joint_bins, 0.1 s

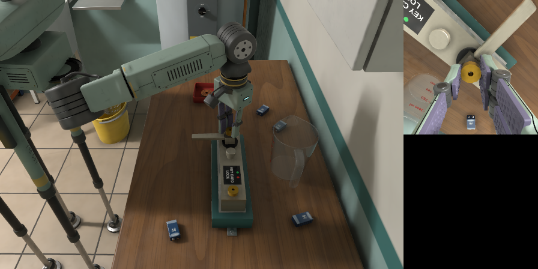R joints 61 120 -82 83 -61 100 160, 735 -121 150, 0 1 -100, -73 68 0, 23. Torso joints 612. Base. Camera 730 -742 702, -9 73 -68, 99 10 -2

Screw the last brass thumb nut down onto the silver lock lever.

128 128 128 128 128 128 127 29 128 128 128 128
